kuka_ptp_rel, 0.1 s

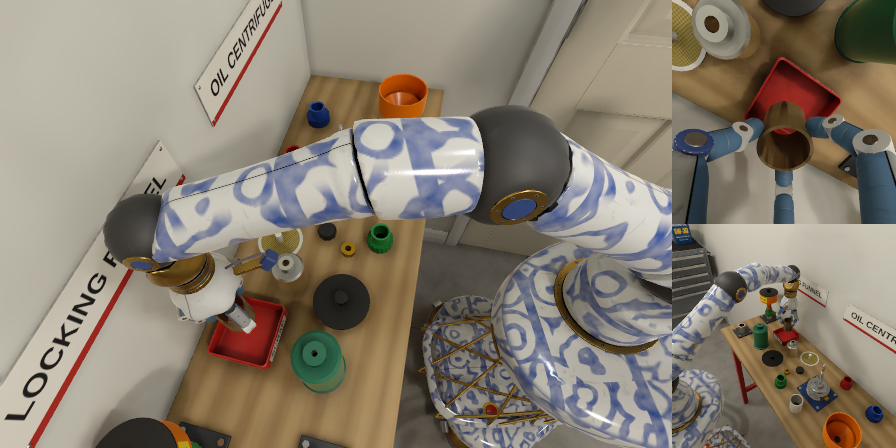R joints 5 51 8 56 -7 74 -75, 663 -13 121, -1 0 -100, 23 97 -1, 45, tips 0 -30 146, 27 15 146, -26 15 146. Torso joints 525. Base. Camera 474 164 665, 3 -51 -86, -100 4 -6

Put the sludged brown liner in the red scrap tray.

PTP_REL {A1 -0.12, A2 0.37, A3 0.07, A4 -0.03, A5 -0.04, A6 -0.44, A7 -0.04}
GRIP(30.0)
